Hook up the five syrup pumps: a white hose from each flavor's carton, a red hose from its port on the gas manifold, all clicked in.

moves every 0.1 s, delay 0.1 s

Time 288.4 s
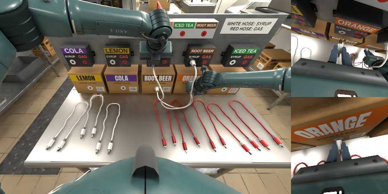C546 R567619382500581559600500499016e606538298 L510571370500584554600500500014e442513310 E500546

hold
hold
hold
R500499514504499508500 L500501502
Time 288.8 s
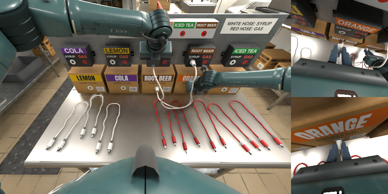C546 R567619382501581559600500499016e606538298 L510571370500584554600500500014e442513310 E500546

R500499513503499516500
R500499512503500519500
R500499512503501517500
R500499512503500504500
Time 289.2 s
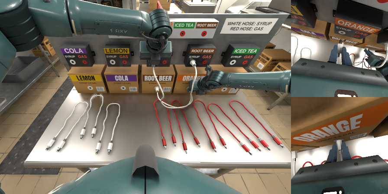C546 R567619382483579559598521500016e611540294 L510571370500584554600500500014e442513310 E500546

R500499511503500489500
R500499511502501482500
R500499511503500483500
R500499506502500489500
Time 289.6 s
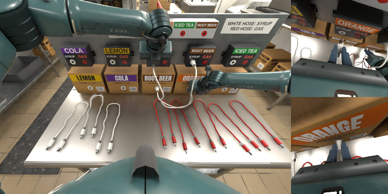C546 R567619382495581559600507500016e607539297 L510571370500584554600500500014e442513310 E500546

R500500501501500496500
R499500498501499499500
R499500496500499500500
R499500496
